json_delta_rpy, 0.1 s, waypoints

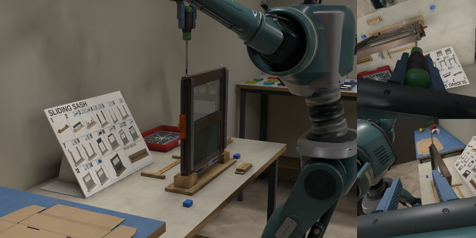R 277 -297 483, -2 98 -22, 100 2 -1, 56. L 366 132 522, 0 1 -100, 48 88 1, 29. Base. Camera -308 1478 558, 45 -87 -21, -89 -46 0

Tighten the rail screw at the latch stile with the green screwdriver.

{"right": {"position": {"x": -0.2, "y": 0.2, "z": 0.3}, "rotation": {"roll": 0.0, "pitch": -0.1, "yaw": 0.0}}, "left": {"position": {"x": 0.2, "y": 1.5, "z": 7.4}, "rotation": {"roll": 0.0, "pitch": -0.3, "yaw": 30.1}, "grip": 0.00}, "base": {"forward": 0.3, "left": 0.5, "turn_left": 0.0}}
